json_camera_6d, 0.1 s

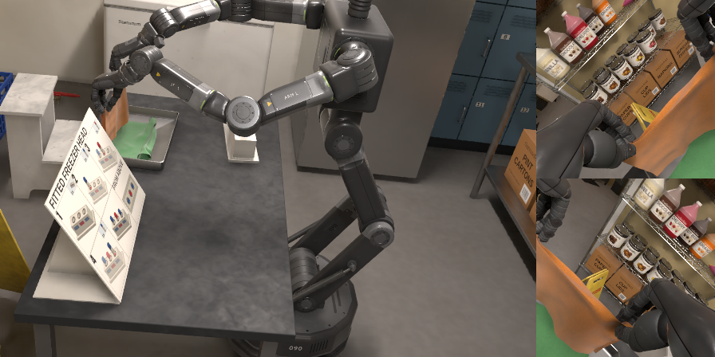R -465 -321 1922, -25 82 52, -94 -9 -32, 0, tips 14 37 125, 22 51 126, 4 53 126, -13 47 121, -28 49 109. L -468 -210 1756, -25 79 56, 93 36 -8, 0, tips 15 -41 125, 22 -57 127, 3 -54 126, -13 -47 122, -28 -49 109. Base. Camera 1033, 14 -82 -55
{"right": {"position": [-0.465, -0.321, 1.922], "rotation": [0.219, 0.568, -0.794, -0.942, -0.088, -0.323], "gripper": 0.000, "thumb": [0.014, 0.037, 0.125], "index": [0.022, 0.051, 0.126], "middle": [0.004, 0.053, 0.126], "ring": [-0.013, 0.047, 0.121], "little": [-0.028, 0.049, 0.109]}, "left": {"position": [-0.468, -0.210, 1.756], "rotation": [0.267, -0.502, 0.822, 0.929, 0.360, -0.082], "gripper": 0.000, "thumb": [0.015, -0.041, 0.125], "index": [0.022, -0.057, 0.127], "middle": [0.003, -0.054, 0.126], "ring": [-0.013, -0.047, 0.122], "little": [-0.028, -0.049, 0.109]}, "base": [0.000, 0.000, 0.000]}

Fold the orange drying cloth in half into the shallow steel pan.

{"right": {"position": [-0.466, -0.313, 1.929], "rotation": [0.219, 0.567, -0.794, -0.941, -0.094, -0.326], "gripper": 0.000, "thumb": [0.016, 0.047, 0.122], "index": [0.021, 0.043, 0.123], "middle": [0.004, 0.049, 0.125], "ring": [-0.013, 0.047, 0.121], "little": [-0.028, 0.049, 0.109]}, "left": {"position": [-0.469, -0.201, 1.763], "rotation": [0.267, -0.504, 0.821, 0.927, 0.369, -0.075], "gripper": 0.000, "thumb": [0.016, -0.050, 0.122], "index": [0.021, -0.049, 0.124], "middle": [0.004, -0.050, 0.124], "ring": [-0.013, -0.047, 0.122], "little": [-0.028, -0.050, 0.109]}, "base": [0.000, 0.000, 0.000]}
